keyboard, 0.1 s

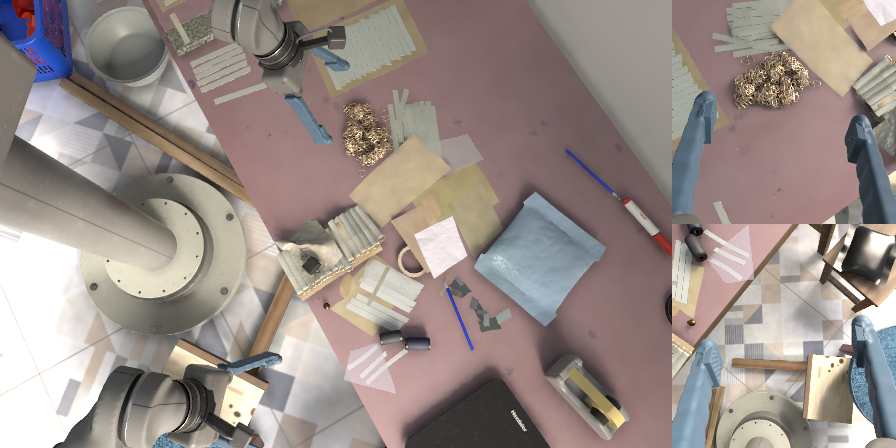R -119 853 -111, 46 88 -10, -21 0 -98, 124. L -11 843 388, 45 89 -10, -21 0 -98, 124. Camera 1750, 0 98 20, 100 0 0

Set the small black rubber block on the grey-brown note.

esc
